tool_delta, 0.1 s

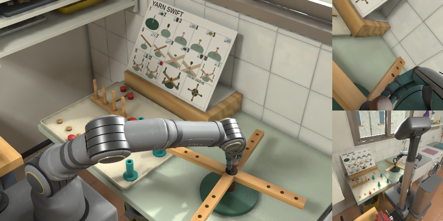R 191 853 868, -1 100 -1, 50 1 87, 26, tips 12 19 104, 18 58 105, 3 58 105. Base. Camera 991, 0 61 79, 100 0 0

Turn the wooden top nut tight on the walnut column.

R500499501500501565485t502512498i499493498m500496498 B500500500
